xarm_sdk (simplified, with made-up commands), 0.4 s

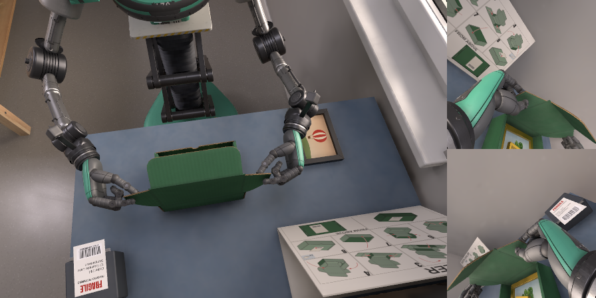R 658 -121 1000, 36 93 -6, 92 -37 -13, 0, tips 15 38 125, 16 58 126, 6 43 74, -10 40 66, -21 39 59. L 656 192 997, 39 -92 -5, -91 -39 14, 2, tips 15 -34 124, 16 -59 125, 6 -43 74, -10 -41 66, -21 -39 60. Base. Camera 844 66 1626, -40 6 -92, 15 99 0
right.set_servo_cartesian([657.5, -121.0, 999.7, -115.7, -81.9, 4.2])
right.set_gripper_position(0)
right.move_thumb(15.0, 37.7, 124.7)
right.move_index(15.7, 57.9, 125.9)
right.move_middle(6.4, 43.3, 74.1)
right.move_ring(-9.9, 40.0, 66.3)
right.move_little(-21.3, 38.7, 59.5)
left.set_servo_cartesian([655.9, 192.2, 996.8, 109.2, -81.7, 3.9])
left.set_gripper_position(16)
left.move_thumb(15.4, -34.3, 124.2)
left.move_index(15.8, -59.0, 125.4)
left.move_middle(6.3, -43.2, 74.2)
left.move_ring(-9.7, -40.6, 66.3)
left.move_little(-21.1, -39.0, 59.9)
base.move(0.0, 0.0, 0.0)

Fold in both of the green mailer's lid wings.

right.set_servo_cartesian([648.7, -119.6, 998.2, -117.5, -81.9, 4.2])
right.set_gripper_position(1)
right.move_thumb(16.5, 51.8, 119.3)
right.move_index(18.4, 42.6, 120.0)
right.move_middle(6.4, 43.3, 72.1)
right.move_ring(-9.9, 40.0, 63.7)
right.move_little(-20.8, 39.2, 57.5)
left.set_servo_cartesian([648.2, 192.5, 996.2, 111.2, -81.3, 3.7])
left.set_gripper_position(1)
left.move_thumb(14.9, -39.9, 124.2)
left.move_index(16.7, -51.1, 125.6)
left.move_middle(5.7, -43.2, 73.7)
left.move_ring(-9.8, -40.6, 66.4)
left.move_little(-20.9, -39.0, 60.1)
base.move(0.0, -0.1, 0.0)
